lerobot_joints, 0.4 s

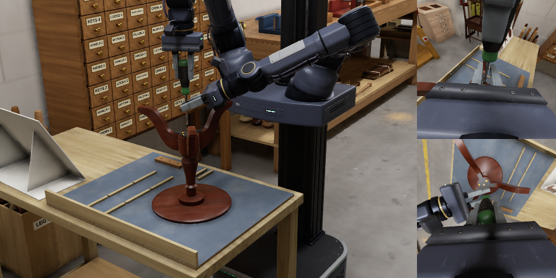R joints -39 46 -20 64 -4 80 1, 533 -12 422, 0 0 -100, 39 -92 0, 29. L joints 32 55 50 109 45 3 -119, 534 -12 326, 42 -80 -42, -88 -47 1, 16. Torso joints 577. Base. Camera 1725 1027 848, -72 -58 -37, -62 79 -3
{"right_j1.pos": -38.6, "right_j2.pos": 46.1, "right_j3.pos": -20.5, "right_j4.pos": 64.0, "right_j5.pos": -3.7, "right_j6.pos": 79.7, "right_j7.pos": 0.8, "right_grip.pos": 26, "left_j1.pos": 32.2, "left_j2.pos": 55.0, "left_j3.pos": 50.2, "left_j4.pos": 108.8, "left_j5.pos": 45.5, "left_j6.pos": 3.3, "left_j7.pos": -119.3, "left_grip.pos": 15, "t1.pos": 577.1, "forward.pos": 0.0, "left.pos": 0.0, "turn_left.pos": 0.0}

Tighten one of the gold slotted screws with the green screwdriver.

{"right_j1.pos": -44.7, "right_j2.pos": 47.6, "right_j3.pos": -31.6, "right_j4.pos": 65.2, "right_j5.pos": 3.7, "right_j6.pos": 78.6, "right_j7.pos": 48.9, "right_grip.pos": 1, "left_j1.pos": 32.2, "left_j2.pos": 54.9, "left_j3.pos": 50.2, "left_j4.pos": 108.8, "left_j5.pos": 45.5, "left_j6.pos": 3.3, "left_j7.pos": -119.3, "left_grip.pos": 14, "t1.pos": 577.1, "forward.pos": 0.2, "left.pos": 0.1, "turn_left.pos": 0.0}
